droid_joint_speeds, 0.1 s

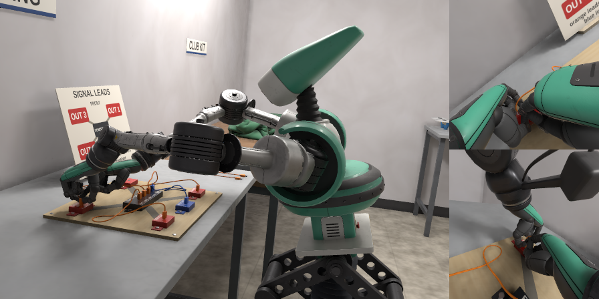R joints 120 10 -114 88 -123 24 -96, 579 184 31, 5 43 -90, 84 47 28, 0, tips 26 82 90, 22 111 122, 6 44 75, -10 41 66, -21 39 60. L joints 124 56 -113 100 74 -50 50, 632 224 28, 3 -8 -100, -100 5 -4, 0, tips 18 -37 107, 19 -55 109, 7 -45 63, -10 -43 56, -22 -42 51. Torso joints 158. Base. Camera 1 1245 419, 24 -95 -19, -96 -26 8

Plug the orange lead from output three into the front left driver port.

[-0.02, -0.02, -0.04, -0.02, -0.02, -0.04, -0.01, 1.00, 0.000, 0.000, 0.000, -0.009, 0.022, -0.003, 0.000, 0.000, 0.000, 0.000, 0.000, 0.000, 0.000, 0.000, 0.000, -0.01, -0.01, 0.00, -0.02, 0.01, 0.01, -0.01, 1.00, -0.001, -0.014, -0.007, 0.000, 0.000, 0.000, 0.000, 0.000, 0.000, 0.000, 0.000, 0.000, 0.000, 0.000, 0.000, 0.000, 0.000, 0.000, 0.00]
